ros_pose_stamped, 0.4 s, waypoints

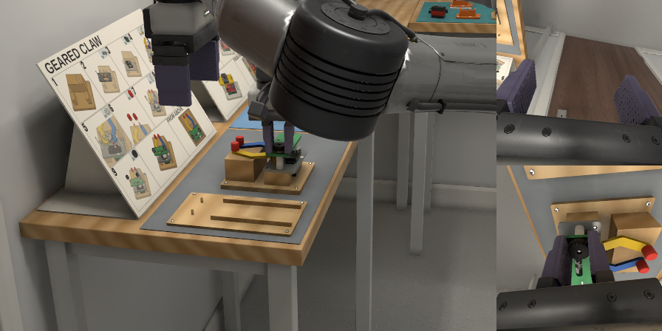R 492 -100 87, 0 0 -100, 99 11 0, 22. L 499 292 315, 0 0 -100, 0 100 0, 94. Camera 148 1203 605, 27 -88 -38, -96 -28 -4
right_pose: {position: {x: 0.4923, y: -0.0996, z: 0.0865}, orientation: {x: -0.666, y: -0.746, z: 0.003, w: 0.000}}
right_gripper: {position: 0.0224}
left_pose: {position: {x: 0.4991, y: 0.2921, z: 0.3145}, orientation: {x: 0.000, y: 1.000, z: 0.000, w: 0.000}}
left_gripper: {position: 0.0940}

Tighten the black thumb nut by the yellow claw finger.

right_pose: {position: {x: 0.4925, y: -0.0996, z: 0.0867}, orientation: {x: -0.927, y: -0.375, z: 0.002, w: -0.003}}
right_gripper: {position: 0.0000}
left_pose: {position: {x: 0.4990, y: 0.2915, z: 0.3147}, orientation: {x: 0.000, y: 1.000, z: 0.000, w: 0.000}}
